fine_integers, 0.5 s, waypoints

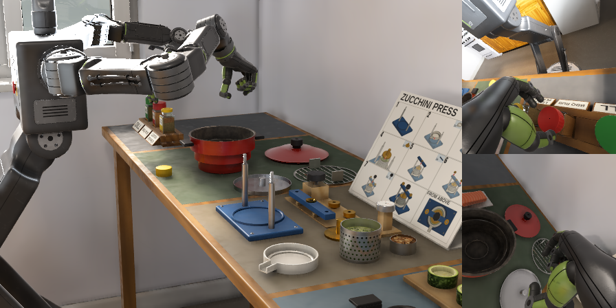R 499 -193 235, 0 0 -100, 92 38 0, 30, tips 16 16 107, 16 78 107, 6 43 75, -10 40 66, -21 39 59. L 439 411 133, 1 -1 -100, 78 63 0, 51, tips 19 -14 125, 24 -81 126, 5 -79 125, -11 -43 56, -22 -41 51. Base. Camera -197 -1999 611, 34 90 -27, 94 -35 -1
49859,-19257,23461,-17425,-26115,-60,3001,1600,1571,10695,1605,7827,10735,630,4319,7451,-961,4025,6570,-2099,3933,5920,43948,41146,13322,13550,28209,-83,5090,1851,-1401,12453,2368,-8065,12568,470,-7916,12537,-1051,-4265,5638,-2204,-4123,5122,0,0,0

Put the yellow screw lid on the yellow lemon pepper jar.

49850,-19270,23468,-17419,-26106,-93,3015,1594,1512,10670,1576,7848,10714,632,4320,7461,-985,4021,6515,-2154,3940,5848,41252,30582,16412,7106,30504,38,6650,1576,-517,12440,2361,-8708,12550,570,-8816,12537,-1038,-4096,6411,-2163,-3940,5810,21,12,1
